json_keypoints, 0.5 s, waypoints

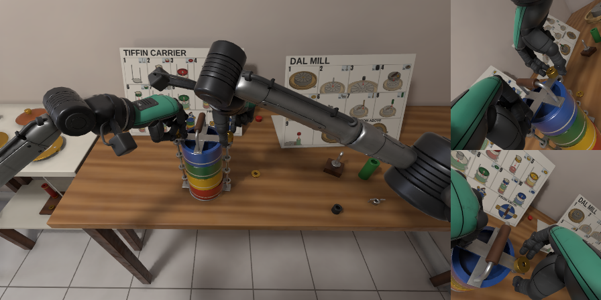R 476 -5 217, 0 -1 -100, 97 -23 0, 36, tips 15 21 124, 24 73 126, 7 72 126, -10 41 62, -21 39 57. L 480 100 212, 26 -26 -93, -66 66 -36, 0, tips 21 -44 80, 17 -51 125, 7 -44 75, -10 -40 66, -22 -39 59. Base. Head 0 42. Camera 110 0 543, 70 0 -72, 0 -100 0
{"right": {"points": [476.0, -4.1, 337.4, 448.4, 1.6, 217.4, 503.2, -11.3, 217.4], "thumb": [14.9, 21.3, 124.0], "index": [23.7, 72.6, 125.5], "middle": [6.5, 72.4, 125.5], "ring": [-10.0, 40.9, 62.2], "little": [-21.3, 39.0, 56.5]}, "left": {"points": [449.2, 130.4, 324.1, 473.3, 106.3, 208.6, 486.5, 93.1, 215.8], "thumb": [21.0, -43.9, 80.3], "index": [16.7, -50.9, 125.3], "middle": [6.6, -43.5, 74.8], "ring": [-10.0, -40.2, 66.5], "little": [-21.9, -38.7, 59.3]}, "base": [0.0, 0.0, 0.000], "head": [0.000, 0.734]}

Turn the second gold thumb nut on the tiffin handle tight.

{"right": {"points": [477.0, -4.8, 336.3, 448.5, -3.3, 216.4, 504.7, -8.0, 216.2], "thumb": [15.0, 21.0, 124.0], "index": [23.6, 72.4, 125.5], "middle": [6.5, 72.7, 125.2], "ring": [-10.0, 40.8, 64.9], "little": [-21.3, 39.4, 59.0]}, "left": {"points": [451.3, 130.0, 313.6, 473.5, 107.6, 197.5, 486.8, 94.3, 204.3], "thumb": [21.0, -44.0, 80.3], "index": [16.7, -51.6, 125.3], "middle": [6.1, -43.3, 75.1], "ring": [-10.0, -39.9, 66.3], "little": [-22.1, -38.4, 59.8]}, "base": [-0.2, -0.1, 0.000]}
